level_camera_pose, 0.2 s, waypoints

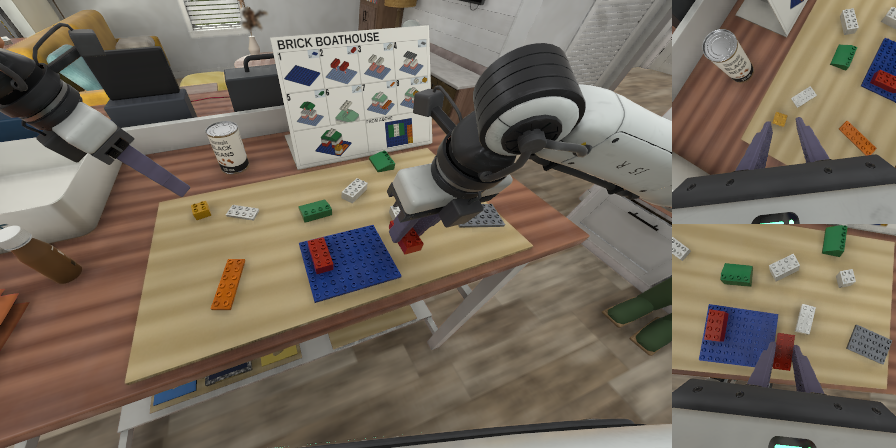R 122 327 274, -9 95 30, 96 -1 30, 30. L -300 286 356, 23 92 31, 81 -1 -59, 44. Base. Camera 405, 0 75 66, 100 0 0
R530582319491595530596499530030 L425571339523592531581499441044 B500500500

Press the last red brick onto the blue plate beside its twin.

R518581319491595530595500530000
